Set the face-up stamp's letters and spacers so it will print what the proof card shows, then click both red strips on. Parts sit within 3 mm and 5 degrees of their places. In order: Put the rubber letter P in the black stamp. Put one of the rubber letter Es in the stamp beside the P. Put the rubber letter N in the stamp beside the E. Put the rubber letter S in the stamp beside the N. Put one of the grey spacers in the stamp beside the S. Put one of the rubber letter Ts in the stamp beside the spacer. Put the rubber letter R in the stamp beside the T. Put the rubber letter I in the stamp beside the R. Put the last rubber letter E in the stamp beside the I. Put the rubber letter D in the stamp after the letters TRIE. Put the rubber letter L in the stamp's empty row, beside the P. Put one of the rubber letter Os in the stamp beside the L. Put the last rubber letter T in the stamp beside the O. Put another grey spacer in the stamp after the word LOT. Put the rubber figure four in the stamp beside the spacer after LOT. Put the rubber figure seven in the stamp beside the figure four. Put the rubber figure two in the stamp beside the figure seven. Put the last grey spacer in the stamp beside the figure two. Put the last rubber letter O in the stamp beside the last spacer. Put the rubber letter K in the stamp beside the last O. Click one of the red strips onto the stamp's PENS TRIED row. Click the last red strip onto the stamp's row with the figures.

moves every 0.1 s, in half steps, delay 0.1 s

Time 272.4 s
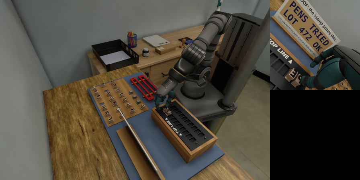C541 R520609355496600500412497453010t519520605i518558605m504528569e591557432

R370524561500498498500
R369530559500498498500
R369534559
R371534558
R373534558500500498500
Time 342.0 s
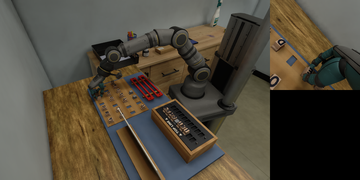C541 R452628387500600500413500451001t517526605i518551605m504528569e547572428

R504460499
R524438486500500502500
R552430470501500504500
R586438452
R612452438503500504500
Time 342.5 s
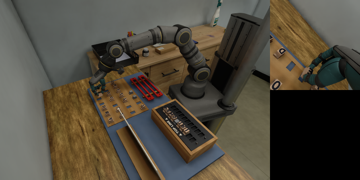C541 R458618384499600500413499451001t516526605i518551605m504528569e553567427

R629466429503500504500
R636472424503500504500
R638474424503502504500
R636474424503502504500
R636474422503502504500
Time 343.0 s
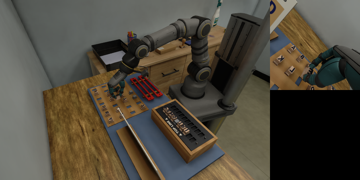C541 R484612370496600502413497451001t516526605i518551605m504528569e573559426

R633474421503500504500
R630474415503500504500
R626474410505500503500
R623474406505500503500
R623474404503502504500
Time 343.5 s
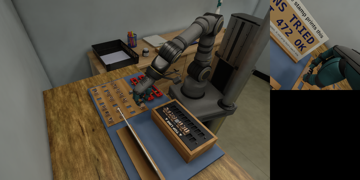C541 R507608355493600504413496451001t516526605i518551605m504528569e582557427

R623478404503502504500
R625486404503502504500
R625492404503500504500
R623498404503500506500
R610504414
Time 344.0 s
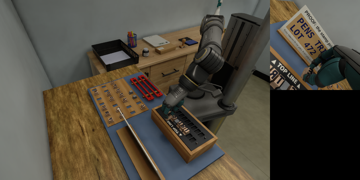C541 R533604334489599507412494452001t516526605i518551605m504528569e582558422

R596510426503502504500
R565522451501502504500
R536530472503502504500
R513528490501500504500
R502522498
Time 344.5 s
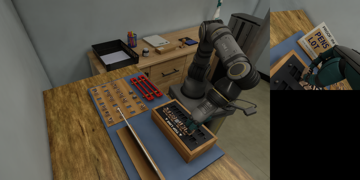C541 R546608324487599508412492453001t516526605i518551605m504528569e579560414

hold
hold
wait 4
R499498504
R497498505
hold
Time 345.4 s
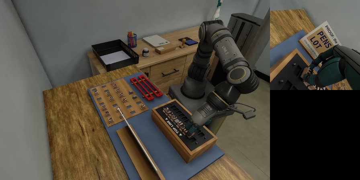C541 R546610324486599508412491452001t516526605i518551605m504528569e579560414

hold
hold
R496502501501512494500
R494504501502522488500
R494508501502522486500
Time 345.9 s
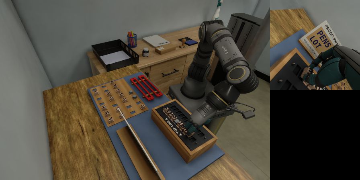C541 R546610325488599509410493456001t516526605i518550605m504528569e578561413

R496508503
R499508504
R498506502
R500504502
R502502500
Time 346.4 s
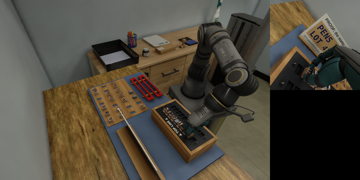C541 R545612325493599510408498462001t516526605i518551605m504528569e577562411

R500502500495500493500
R496504503490500485500
R491508505486500478500
R489510508484500476500
hold
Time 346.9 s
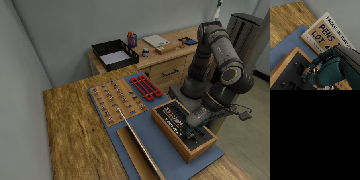C541 R545613325502600504408504462001t516526605i518550605m504528569e577561413

hold
hold
R498500502500500498500
hold
hold
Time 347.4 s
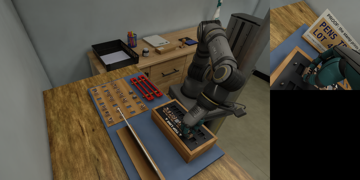C541 R545614325507600502408507462001t516526605i518550605m504528569e577560415

Rt504493500i500507500
Rt508485499i500513499
Rt511483497i499512498
Rt504491499i500508500
Rt497502500i500500501
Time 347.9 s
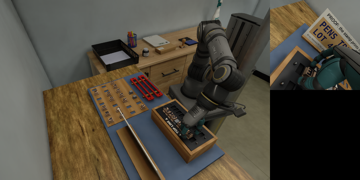C541 R545614325507600502408507462021t525511604i518562604m504528569e577560415

Rt494507501i500496502
Rt495507501
Rt498505500
Rt499503500
Ri500499500
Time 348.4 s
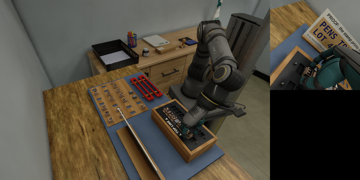C541 R545614325507600502408507462011t519520605i518558605m504528569e577560415

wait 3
R495482505
R485468510
R459462533
R428470558498498502500
R399482580498496502500
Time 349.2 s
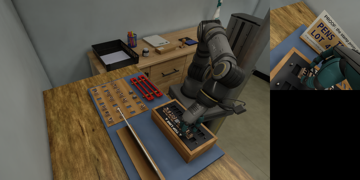C541 R542610327507600502408507462010t519520605i518558605m504528569e578560417

R383492593
R376502598498496502500
R374508601499496504500
R374516601499494504500
R374524599
